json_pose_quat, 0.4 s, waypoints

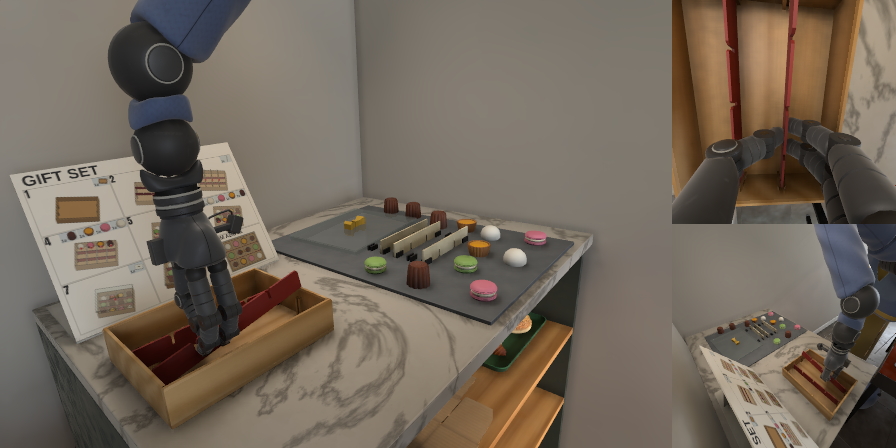R 394 -647 911, -5 6 -100, -54 84 8, 0, tips 0 -10 176, 15 9 178, -15 10 178. Base. Camera 308 -107 1225, -18 -94 -30, -98 21 -6
{"arm": {"position": [0.394, -0.647, 0.911], "rotation": [0.016, 0.281, -0.959, -0.035], "gripper": 0.000, "thumb": [0.000, -0.010, 0.176], "index": [0.015, 0.009, 0.178], "middle": [-0.015, 0.010, 0.178]}, "base": [0.000, 0.000, 0.000]}

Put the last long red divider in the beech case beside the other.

{"arm": {"position": [0.398, -0.644, 0.911], "thumb": [0.000, 0.014, 0.163], "index": [0.015, -0.010, 0.168], "middle": [-0.015, -0.007, 0.169]}}
